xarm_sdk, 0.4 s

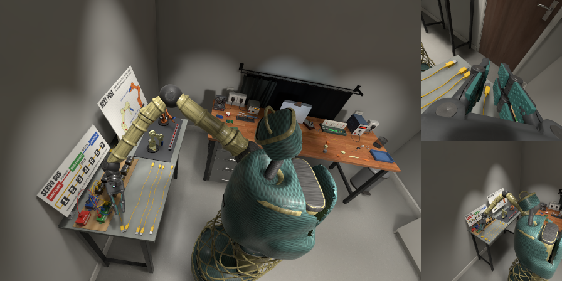R 711 42 123, -37 81 -46, 91 41 -1, 18. Base. Camera 402 508 1140, -10 -71 -70, -99 0 15
arm.set_servo_cartesian([711.5, 42.4, 123.0, -179.2, -62.6, 113.6])
arm.set_gripper_position(137)
base.move(0.0, 0.0, 0.0)

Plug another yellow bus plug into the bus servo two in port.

arm.set_servo_cartesian([711.7, 47.0, 53.6, -177.2, -75.6, 100.4])
base.move(-0.1, 0.0, 0.0)
